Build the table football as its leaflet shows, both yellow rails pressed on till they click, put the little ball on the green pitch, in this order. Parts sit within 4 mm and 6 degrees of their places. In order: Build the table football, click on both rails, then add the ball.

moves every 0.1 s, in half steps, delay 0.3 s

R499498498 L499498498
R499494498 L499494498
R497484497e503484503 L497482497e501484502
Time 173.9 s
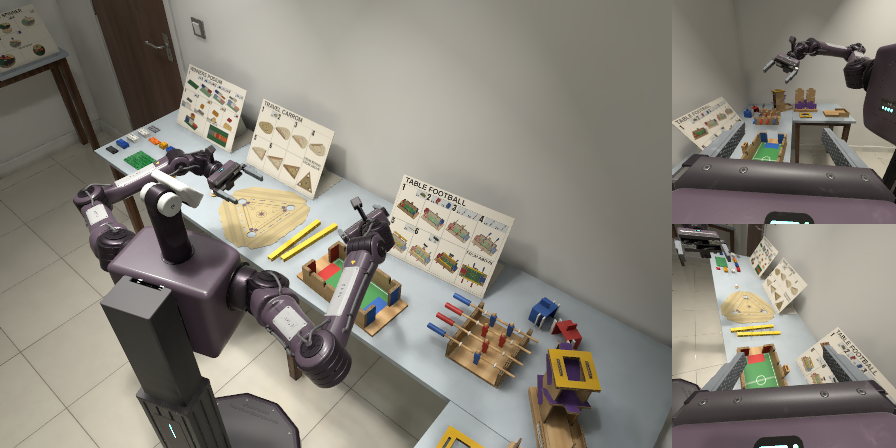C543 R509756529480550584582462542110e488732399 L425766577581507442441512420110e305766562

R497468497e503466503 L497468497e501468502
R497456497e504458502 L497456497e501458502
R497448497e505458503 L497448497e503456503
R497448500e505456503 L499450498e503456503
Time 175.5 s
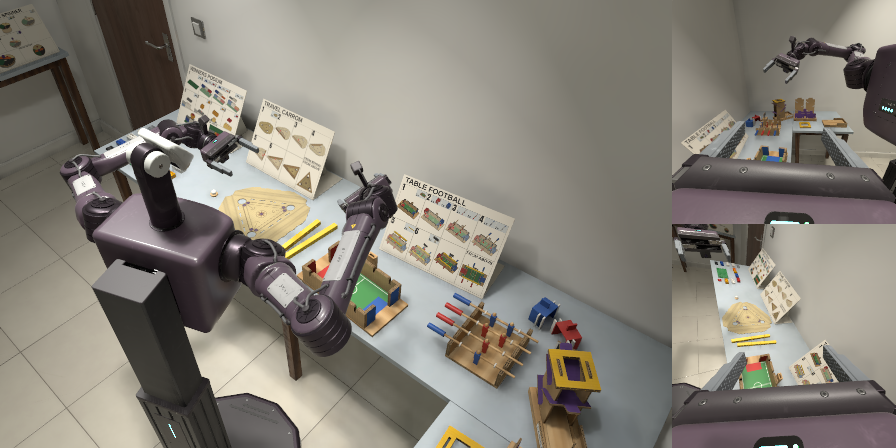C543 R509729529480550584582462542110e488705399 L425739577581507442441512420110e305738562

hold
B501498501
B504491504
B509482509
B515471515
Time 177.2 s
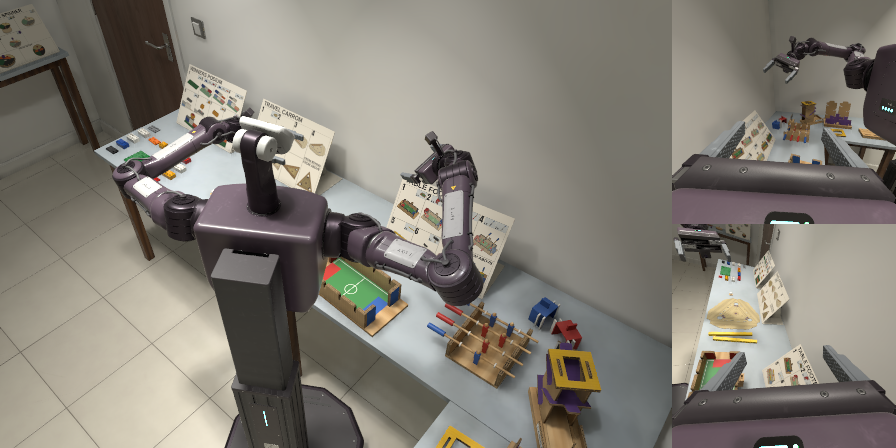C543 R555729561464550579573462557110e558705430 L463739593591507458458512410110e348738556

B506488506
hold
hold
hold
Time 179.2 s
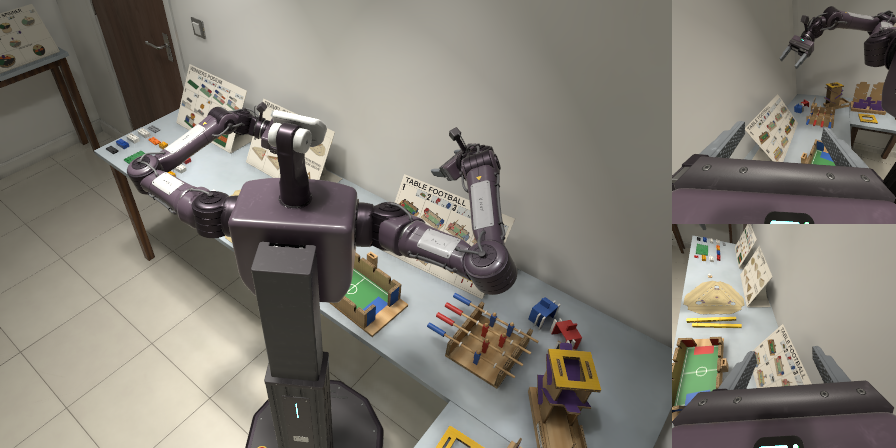C543 R575737567477560577579465551073e575709438 L469742605594525476471520406110e358732554

R534534473477528491500e507472518 L474514534516482528500
R533534471478528493500e514482522 L472514535515482529500
R535532470478528493500e522490528 L472514535515482529500
R538534470476528494500e522484528 L472514535514482528500
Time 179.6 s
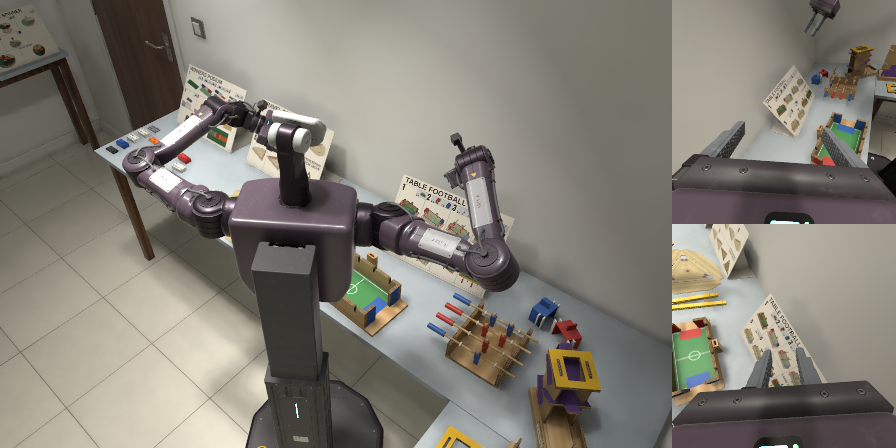C543 R583745561497573568586467540034e577708439 L464746614589546494479529407110e357725553

R539538469478528496500 L472514535512482529500
R541540467482530497500 L471512533512480532500
R544542465485532498500 L471512533511480531500
R548548458489534499500 L469512532511482531500
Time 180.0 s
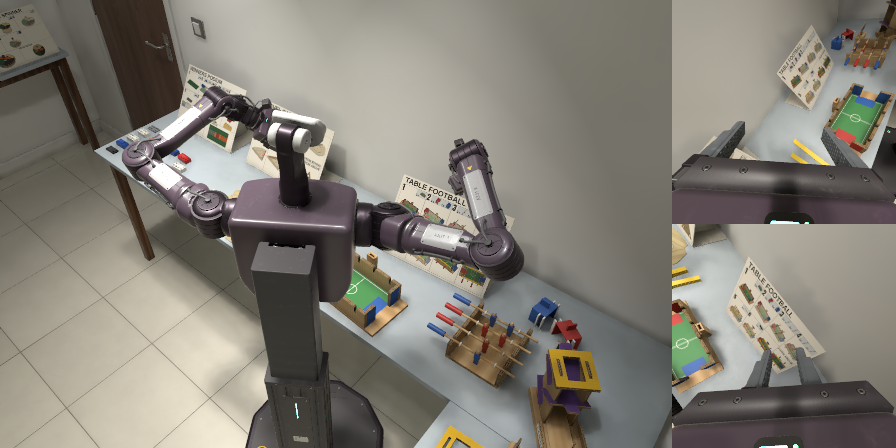C543 R591753555514584553591469526034e580704444 L458749622576563512485535408110e359720554

R553552457494534502500 L469512532509482532500
R557556456498534504500 L469510532506482532500
R557558456500536503500 L469512532506482532500
R557556456501536502500 L469512532506482532500e540456518
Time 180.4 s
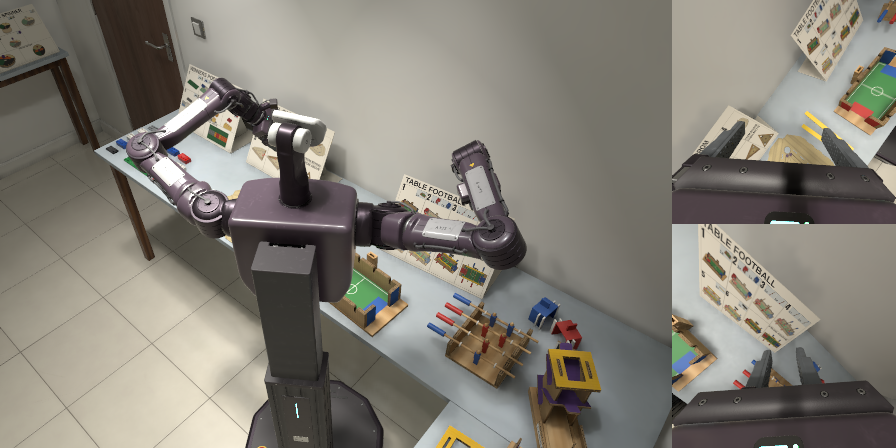C543 R601763548526589537595470507034e580700447 L451753630557578528489540409110e362714557

R557556456503536503500 L468512530504482531500e546446516
R557556456504536502500 L468508528502482530500e550448515
R554556456504536502500 L473508524502484527500e549456513
R554556456505536503500 L478504517501488520500e542468511
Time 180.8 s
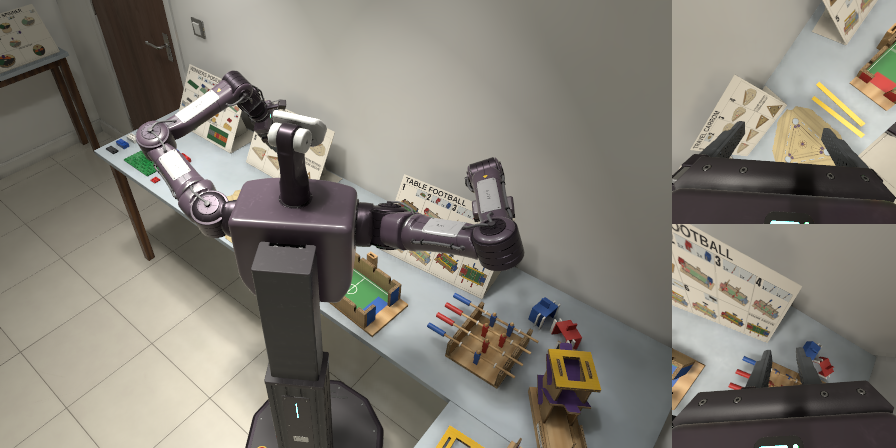C543 R614776538532590529594473481034e579700446 L445756638532587538491542410110e370707561

R554556456505534503500 L487502509501494513500e527480506
R554556456504534502500 L491500502
R554556456504536502500 L494498500501498502500
R555556457507534502500
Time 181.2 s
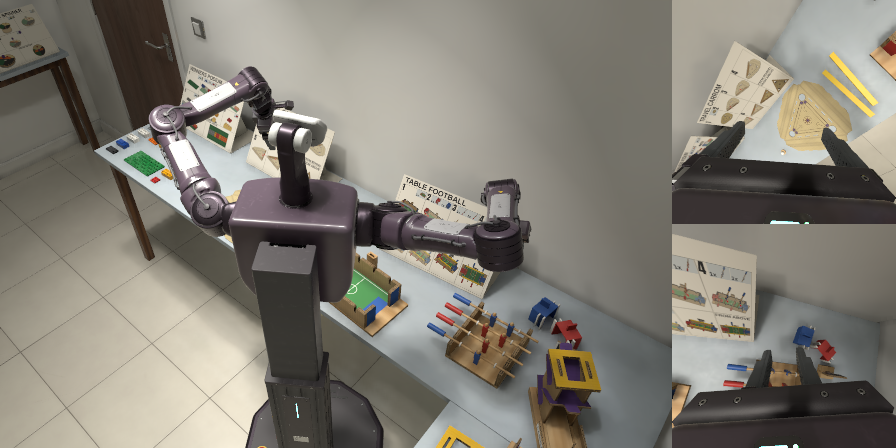C543 R627789529537590522586476455034e580701446 L439757644510591541494542409110e379698564

R555556457511534501500
R555556457516534500500
R557554459517532498500
R557556459516532500500
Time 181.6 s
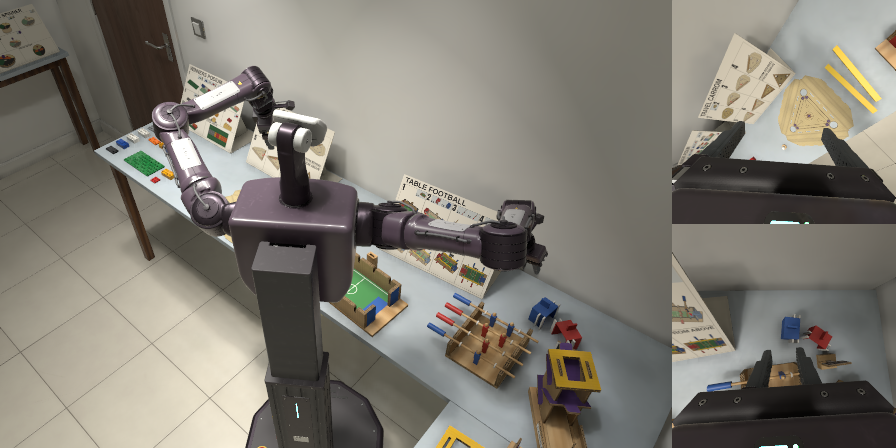C543 R640803519540590515571480433034e584704449 L438757644507591542494542410110e381696564

R555556457514532501500 L497500497
R554556458513532502500
R552554460511534504500
R549550462508532506500
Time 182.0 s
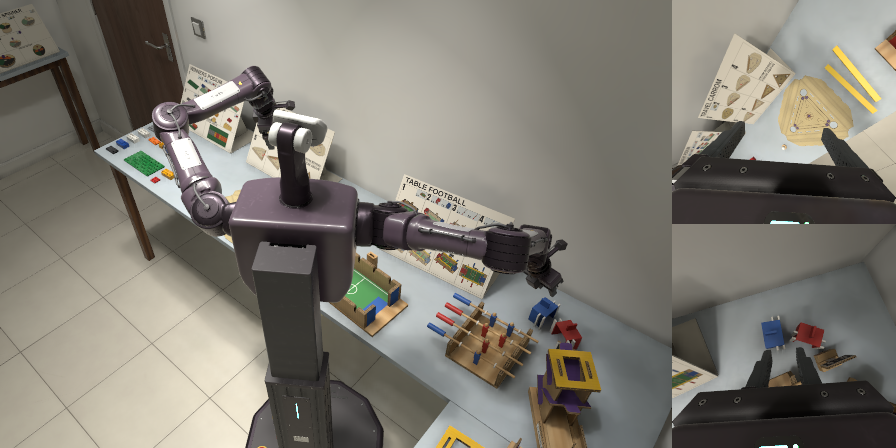C543 R653816510543589515551489415034e587709451 L439757644507591542494542410110e381696564

R542544466505528506500
R529530475503518503500
R515516484501510502500
R505506490
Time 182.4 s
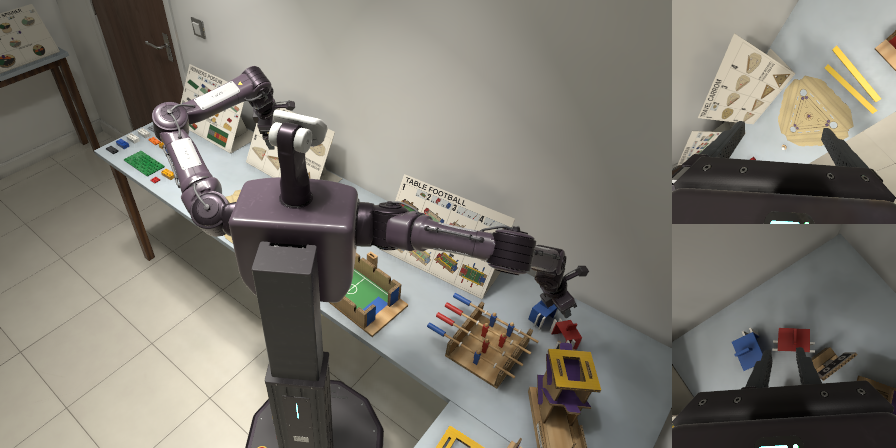C543 R666829501543589511529498404034e592716456 L439758644507591542494542410110e381696564

hold
hold
hold
hold
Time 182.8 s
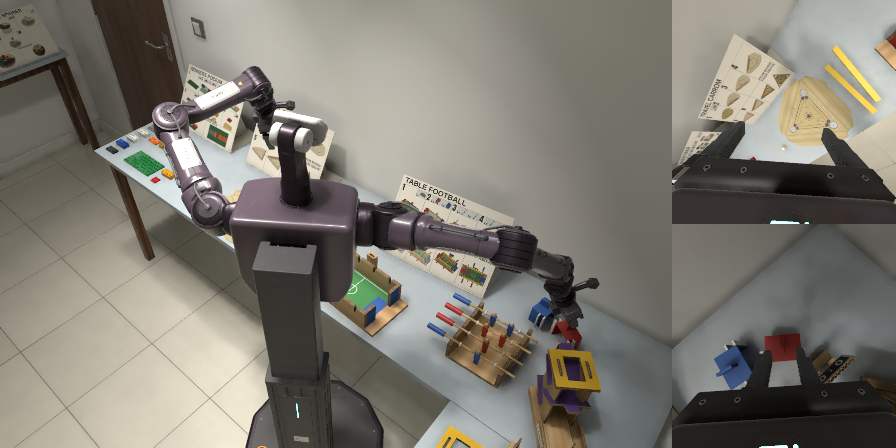C543 R670834497543590508519500402034e594719460 L439758644507591542494542410110e381696564

hold
R497496497
L495498497
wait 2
L497500497
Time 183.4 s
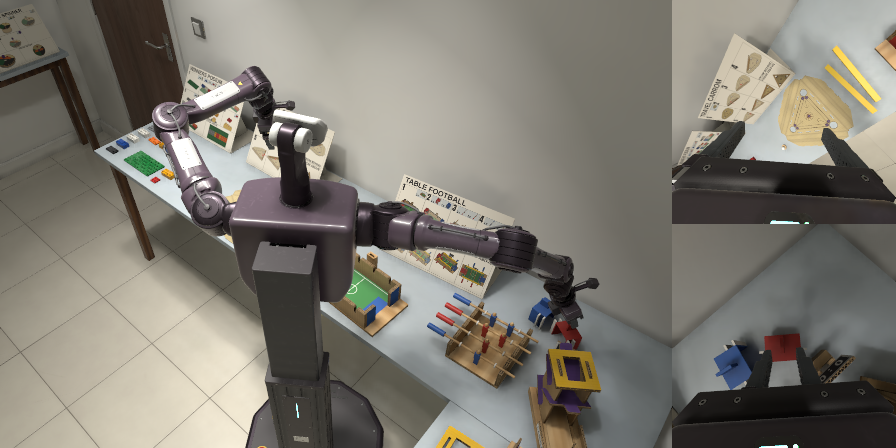C543 R670834497543590508519500402034e594719460 L439758644507591542494542410110e381696564

hold
R499504498
R501512502
R507526505e510520521
R512538508
